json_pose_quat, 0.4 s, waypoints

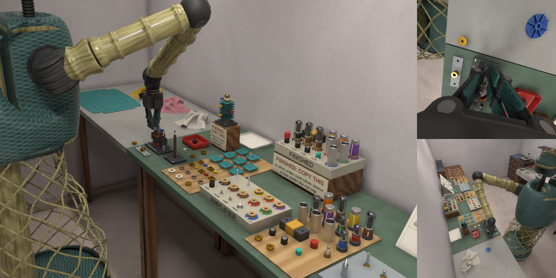R 534 -13 101, -1 0 -100, 100 -1 -1, 13. Base. Camera -321 -1737 819, 52 77 -38, 83 -55 2
{"arm": {"position": [0.534, -0.013, 0.101], "rotation": [0.002, -0.710, -0.704, 0.002], "gripper": 0.013}, "base": [0.000, 0.000, 0.000]}

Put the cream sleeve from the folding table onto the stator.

{"arm": {"position": [0.534, -0.014, 0.098], "rotation": [0.003, -0.710, -0.704, 0.001], "gripper": 0.007}}
